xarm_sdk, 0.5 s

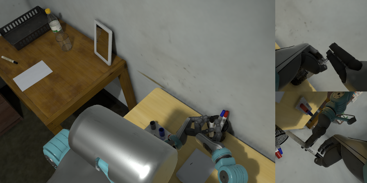R 495 -22 966, 96 28 -4, -29 96 -5, 25, tips 15 27 124, 21 66 125, 4 66 125. L 504 -19 913, 52 -85 6, -85 -52 -3, 11, tips 15 -33 124, 21 -58 125, 5 -59 125. Base. Camera 1 -228 1836, 42 47 -78, 60 -79 -16
right.set_servo_cartesian([494.8, -22.4, 965.5, -127.5, 86.6, -110.9])
right.set_gripper_position(217)
right.move_thumb(14.8, 26.8, 124.1)
right.move_index(20.9, 66.3, 125.0)
right.move_middle(4.3, 66.5, 125.5)
left.set_servo_cartesian([504.4, -19.2, 912.6, -26.5, -86.4, 148.1])
left.set_gripper_position(96)
left.move_thumb(14.8, -32.6, 124.3)
left.move_index(20.7, -58.3, 124.9)
left.move_middle(4.6, -58.5, 125.4)
base.move(0.0, 0.0, 0.0)

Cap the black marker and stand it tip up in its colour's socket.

right.set_servo_cartesian([462.4, -32.3, 966.3, -127.3, 86.6, -110.7])
right.set_gripper_position(220)
right.move_thumb(14.8, 26.4, 124.2)
right.move_middle(4.3, 66.6, 125.4)
left.set_servo_cartesian([500.1, 4.2, 911.2, -28.5, -86.8, 150.1])
left.set_gripper_position(0)
left.move_thumb(14.5, -44.7, 120.9)
left.move_index(20.3, -51.7, 122.7)
left.move_middle(4.8, -53.3, 123.2)
base.move(0.0, 0.3, 0.0)
